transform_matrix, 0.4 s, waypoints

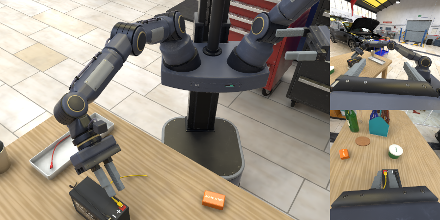R 782 -319 138, 59 51 -62, 76 -60 24, 18. L 453 121 353, -4 -100 -7, -100 4 0, 110. Camera 1191 -189 779, -74 -2 -68, -3 100 0
right matrix: 0.254 0.764 0.593 0.782 0.616 -0.601 0.509 -0.319 0.745 0.236 -0.624 0.138; gripper: 0.018
left matrix: -0.007 -0.999 -0.044 0.453 -0.070 0.044 -0.997 0.121 0.998 -0.003 -0.070 0.353; gripper: 0.110

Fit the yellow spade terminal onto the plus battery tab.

right matrix: 0.447 0.693 0.566 0.747 0.555 -0.711 0.433 -0.317 0.702 0.121 -0.702 0.180; gripper: 0.036
left matrix: -0.006 -0.999 -0.044 0.453 -0.070 0.044 -0.997 0.121 0.998 -0.003 -0.070 0.353
